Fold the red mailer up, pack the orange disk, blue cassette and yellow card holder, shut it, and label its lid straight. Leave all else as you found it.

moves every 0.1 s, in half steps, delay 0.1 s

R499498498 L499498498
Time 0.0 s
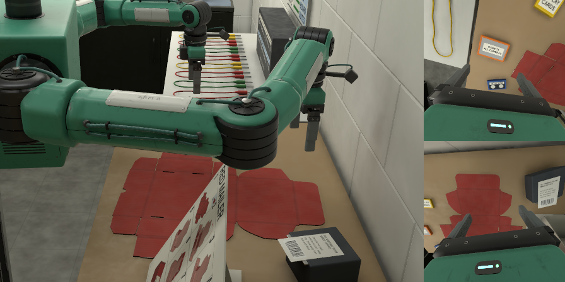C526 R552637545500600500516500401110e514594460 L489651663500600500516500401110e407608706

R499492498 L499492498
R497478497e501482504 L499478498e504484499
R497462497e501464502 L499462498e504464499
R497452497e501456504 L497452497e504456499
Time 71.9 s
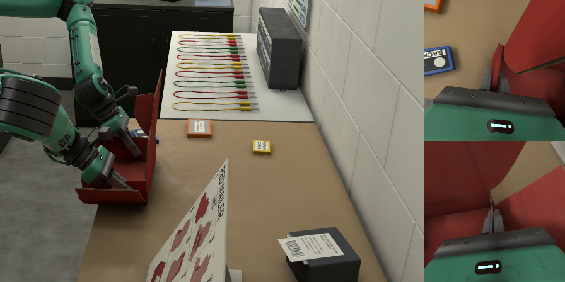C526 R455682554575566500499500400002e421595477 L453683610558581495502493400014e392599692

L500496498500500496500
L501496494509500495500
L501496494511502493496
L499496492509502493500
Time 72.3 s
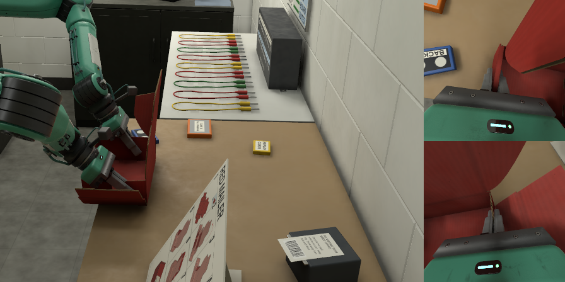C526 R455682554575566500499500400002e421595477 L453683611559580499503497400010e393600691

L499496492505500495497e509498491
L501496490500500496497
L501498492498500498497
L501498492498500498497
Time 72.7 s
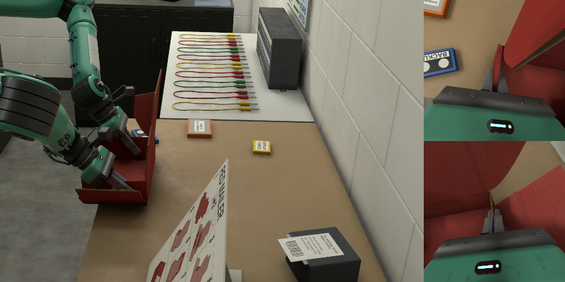C526 R455682554575566500499501400002e421595477 L453683611561580501502500400009e394599690

hold
R496512500500496500516
R496506500
R496498500
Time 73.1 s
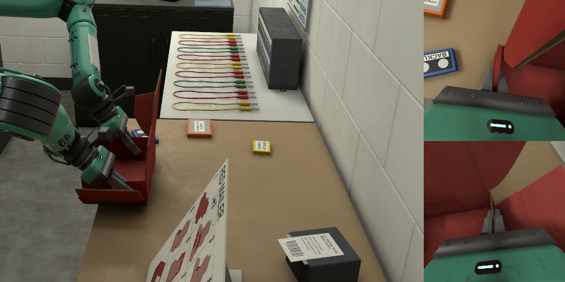C526 R455683555575566501500500400018e421595477 L453683610561579500501500400009e394599690

R496492498
L496500498
L496508500
L498520500
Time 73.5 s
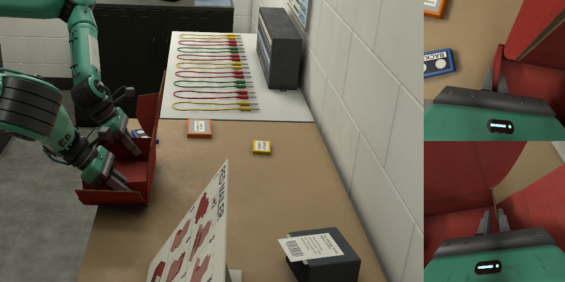C526 R455682554575566501501500400018e421594477 L453683609561579500501499400009e395599690

L498530500
L496540500500498500508
L496552501
L498554502
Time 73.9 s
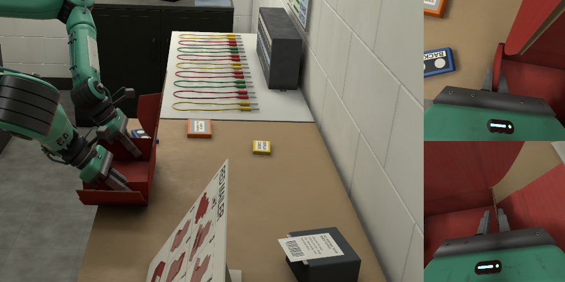C526 R454682554576566501501500400018e421594477 L453685609560580501502500400010e395601689

L500546502500500498508
L502544502501500494510
L502540502501500490503
hold
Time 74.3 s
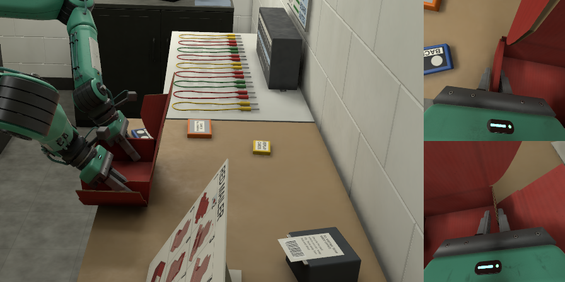C526 R454682554576566501501500400018e421594477 L452686609557582500502499400013e395601689

hold
hold
hold
hold
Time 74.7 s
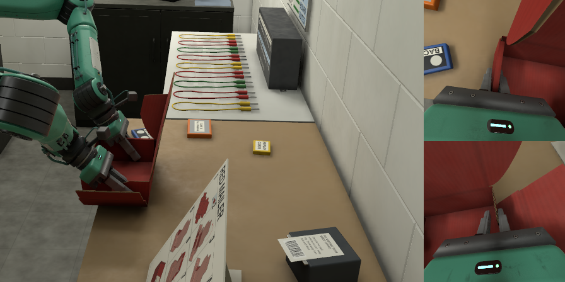C526 R454682554576566501501500400018e421594477 L452686609557582500501499400013e395601689

hold
hold
hold
R502500496
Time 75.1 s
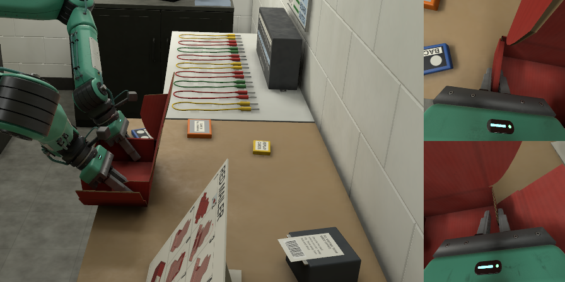C526 R454682554576566501501500400018e421594477 L452686609557582500501499400013e395601689

hold
hold
hold
R482480500 L505528505503498488496e503522488
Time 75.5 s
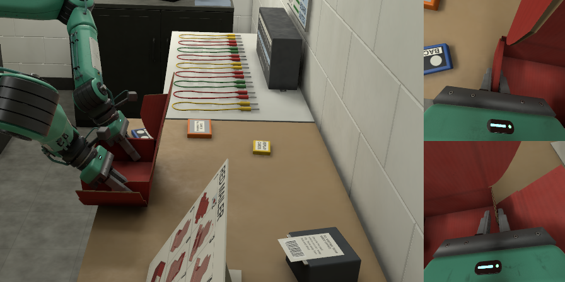C526 R455682554576566501501500400018e421594477 L452686609557582500501499400013e395601689

R462456497502500500497 L506518503e503516492
R453436486509498505500 L508510501502498486497e500514496
R453428470519496512495 L510502501e498514498
R475438444535492523500 L510500501501498488497
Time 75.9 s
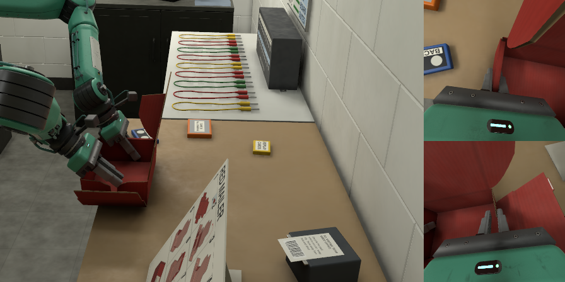C526 R446670551572569507502508400010e419586467 L453686609558582500501499400010e396600688

R497452423550488532497
R507458414556486535500
R508460418556486533497e377482350
R507470426549488528500e393488390
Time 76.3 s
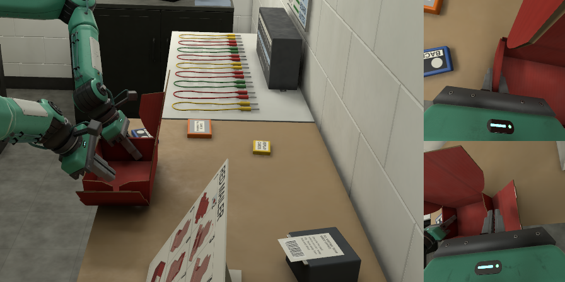C526 R446660534552575542505546411000e396579430 L454686609559580501502500400009e395600688

R506484434539490523500e426468434
R506502438530494520500e454462466
R508542435517498510500e469502476
R504578438e474552479
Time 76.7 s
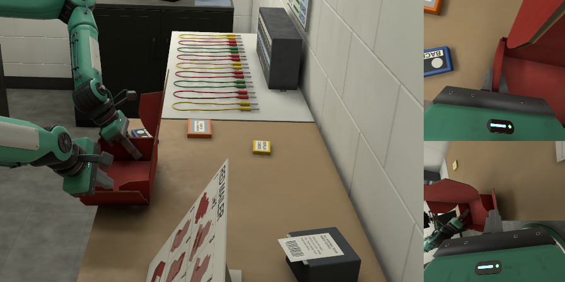C526 R448661519540569560501565424000e383575419 L454685609560580501502500400009e395600688

R499588462e487570488 Le498512498
R498570498e504564502
R499530540
R502490567
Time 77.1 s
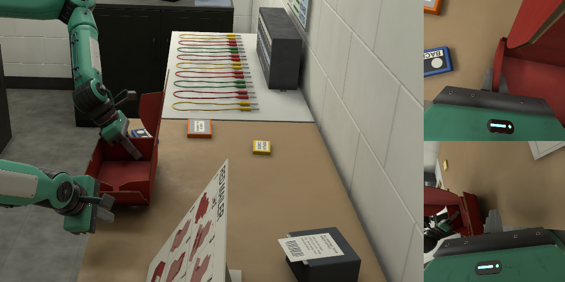C526 R448676518539569561501566425000e382589418 L454685609560580501502500400009e395600689

R502454567
R503436561
R500438564
R499452570
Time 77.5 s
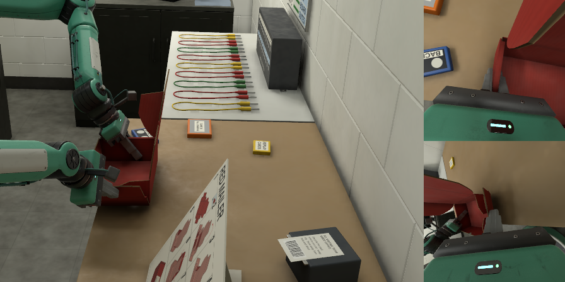C526 R449664532539569560501565424000e388590422 L454685609560580501502500400009e395600688

R497466570
R499478558e536502533
R498488530
hold
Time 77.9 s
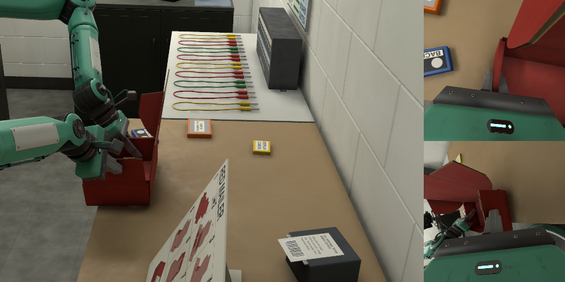C526 R449659544539570560501565424000e394591428 L454686609559580501502499400009e395600688

hold
hold
R498500502
hold
R508494515498500498500
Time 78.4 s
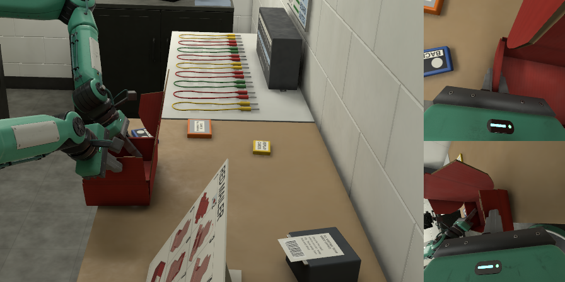C526 R449659543539569560501565424000e394591428 L454685609560580501502500400009e395600688

R520486533494502497515
R521490545493504495500
R514504550495506493540
R507522539499506494530 L500506502501500494500
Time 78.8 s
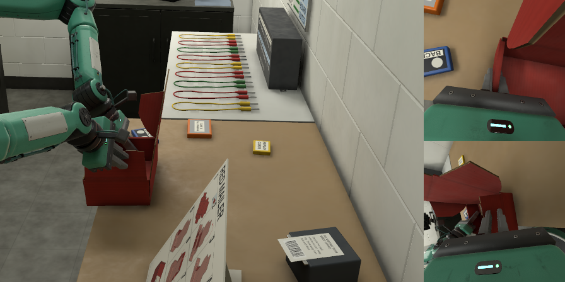C526 R452658551542570557501562422025e401594436 L454686609559580501502500400009e395600688

R503536521500504496532
R505544511497502496500
R505546511485502494500
R505552511465506492497e541506559
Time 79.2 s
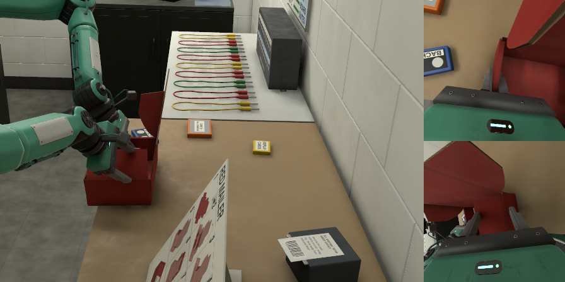C526 R454665555546570554502560420068e404601441 L454685609560580501503500400009e395601688

R507552511447506489492e558494588
R506548503437504490500e560486602
R503548492435504492492
R499546488440502493500
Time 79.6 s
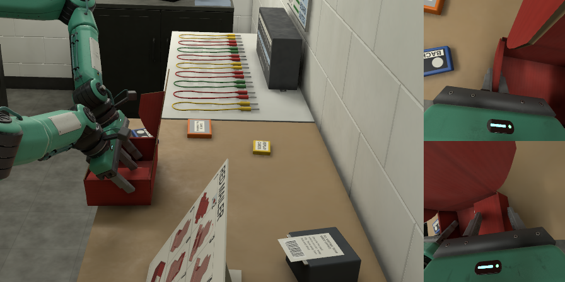C526 R455677557554582522502525403053e415599461 L454685609559580501503500400009e395600688

R498540484450502494492
R498526486468502496500
R497510492486500498492
R497502492500500500500
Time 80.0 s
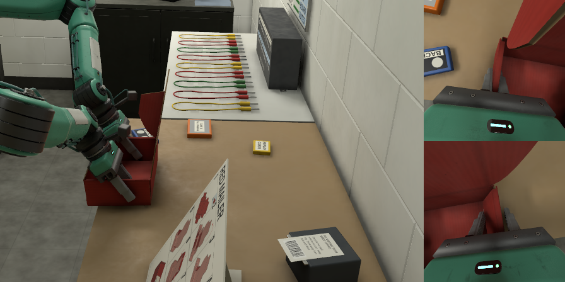C526 R455684555557582496501494400037e419599472 L454685609559580501502500400009e395600688

R500498486508500499492
R500496484512500499500
R500496484512500499492
R502496486510502499500
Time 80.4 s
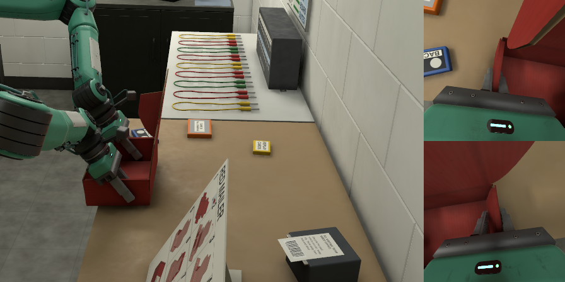C526 R455684553557582502502501400025e418600467 L454685608560580500501499400009e395601688

R501498488508502499492
R501496492508502497500
R501496494508502497492
R501496494502500498500
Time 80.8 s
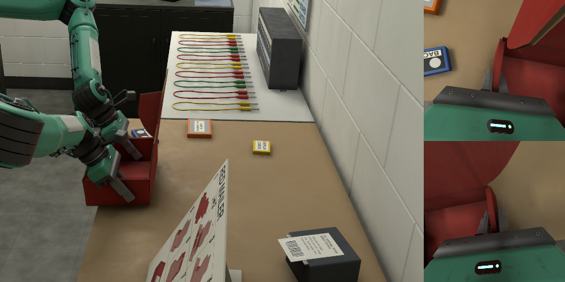C526 R455683552558581508501509400015e416601463 L454685608560580500502499400009e395601688

R500496496492500497494
R500496498487502494500
R500496498487502494500
R498496500493500495496
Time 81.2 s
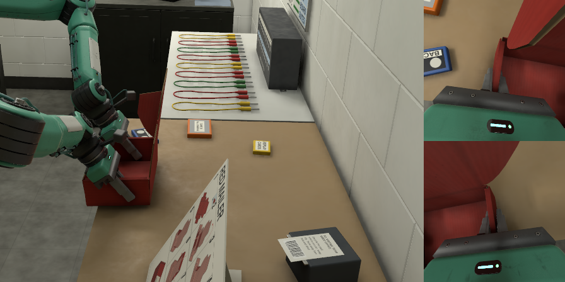C526 R455683552560580503501502400010e417600466 L454685608561580500502499400009e395601688

R498496500496500498500
R500496500498500498497
R500498500500500498497
hold
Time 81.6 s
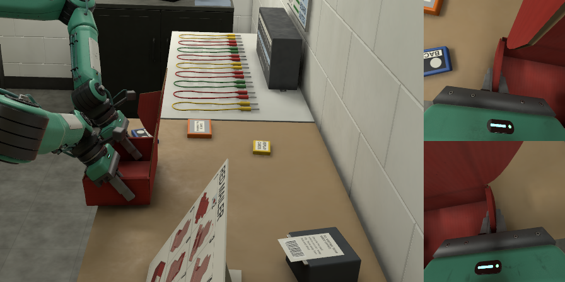C526 R455683552561579501501500400009e418600467 L454685608561579500502499400009e395601688

R498506500
R498516500
R498524500
R498534500
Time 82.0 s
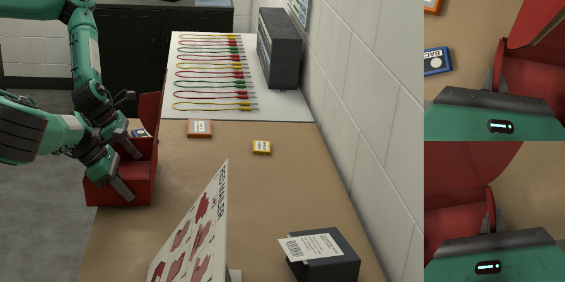C526 R455684552561579501501500400009e417601467 L454685608560580501502499400009e395601688

R498544500498500498508
R496552498
R496548498
R498542498499502494510
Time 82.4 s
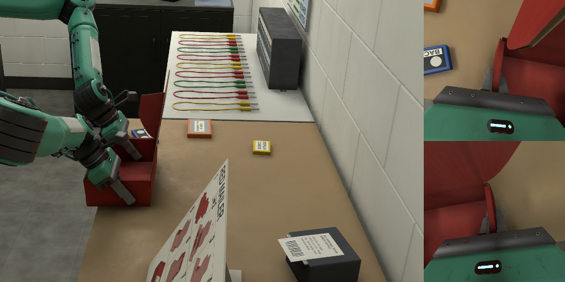C526 R455686552558581501502500400010e417601468 L453686609558581501503499400009e396600688

R498540498499502492503
R500538498499502490497
hold
R502536496
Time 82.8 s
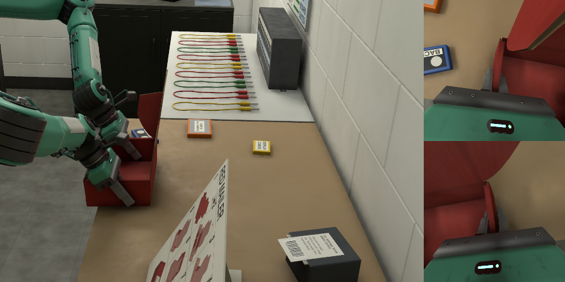C526 R454687552557582502502501400017e417601467 L453686609559581501503499400009e396601688

R502536496498502486497
hold
hold
hold
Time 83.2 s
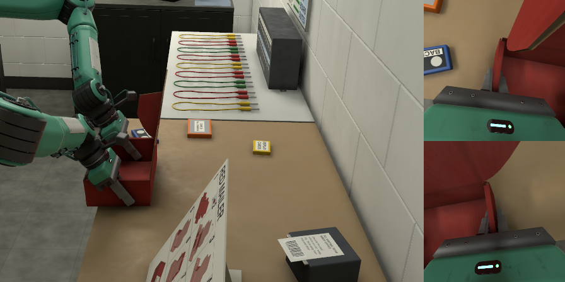C526 R454687552557582502502501400014e417601467 L453686609559581501503499400009e396601688

hold
R502526496498502488496 L510494503
R502518496 L512484499501500492500
R504506499498500486497 L512482499
R506498499 L512488501
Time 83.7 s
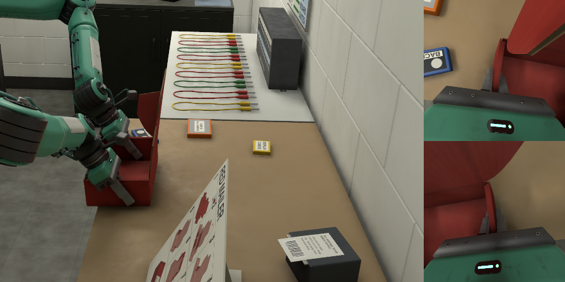C526 R455686552558582502502501400010e417601467 L454684608560580501502500400009e396600688

R502490498 L528492501
R500484498 L548494502e514494484
R494486501 L564496506e521488476
R493492505 L571500511502492502504
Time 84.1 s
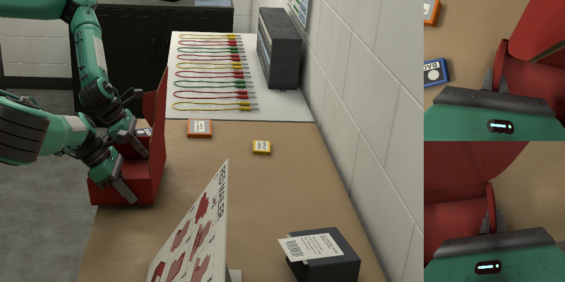C526 R457684551560580497497498400011e418601468 L463683607562578496497498400011e397598687

R513494508 L571504515506486503504
R535492508506486497504 L568508519508484499504
R549494508 L548520518510484499504
R554496507509484495500 L524530515
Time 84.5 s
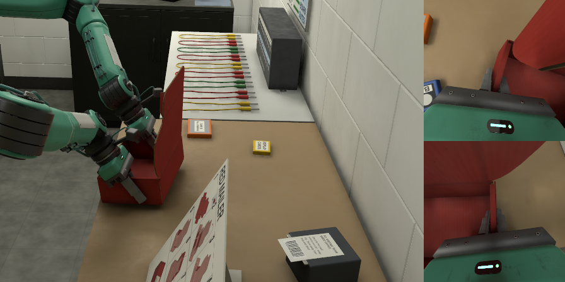C526 R465684552560580495497496400012e419600471 L474683608561579495497496400013e399598684

R554494505 L511524511
R550492502507492495523
R532494500 L501520504504494499504
R510500499
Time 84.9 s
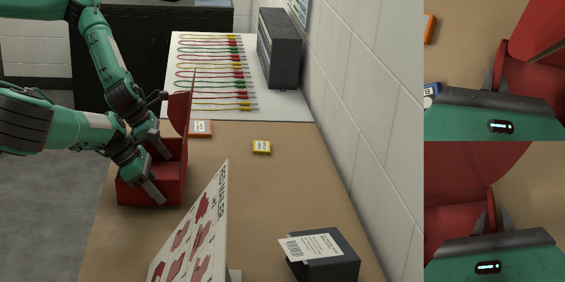C526 R475684552560580500501499400034e419599471 L475685609558581500501498400010e401599682

hold
R498494500 L500510502503496490504
R490474499
R480450500
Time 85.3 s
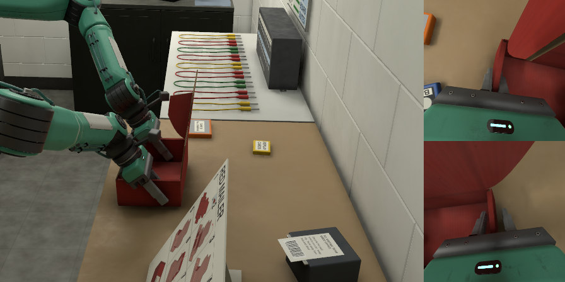C526 R475681552561579501502500400034e419598470 L475685609559581500501499400010e401599682

R470424498
R469408492506500499494
R492420465527502495500
R518438438547502492494
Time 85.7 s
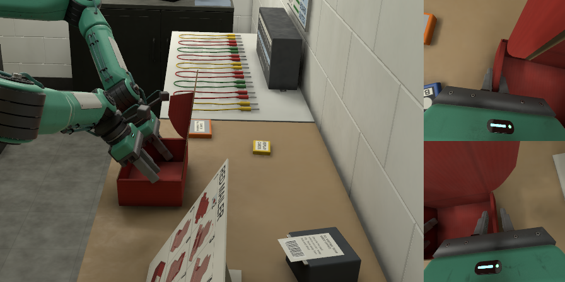C526 R470664550563577508502509400028e416589459 L475685609559581500502499400010e401599681

R534456420560504491500
R538462420562504490494e418524381
R534468434552502490500
R526476451537502493494
